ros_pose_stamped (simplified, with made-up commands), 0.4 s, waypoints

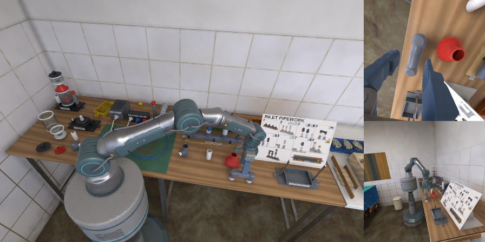R 49 -721 122, 1 1 -100, 94 -35 0, 55. Base. Camera -513 -248 1031, 72 -15 -68, -20 -98 1
pose: {position: {x: 0.0486, y: -0.7212, z: 0.1217}, orientation: {x: -0.821, y: -0.571, z: -0.006, w: 0.002}}
gripper: {position: 0.0549}
base: {forward: 0.0000, left: 0.0000, turn_left: 0.000}

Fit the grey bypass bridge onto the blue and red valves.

pose: {position: {x: 0.0420, y: -0.7242, z: 0.1112}, orientation: {x: -0.826, y: -0.563, z: 0.000, w: 0.003}}
base: {forward: 0.0000, left: 0.0002, turn_left: 0.000}
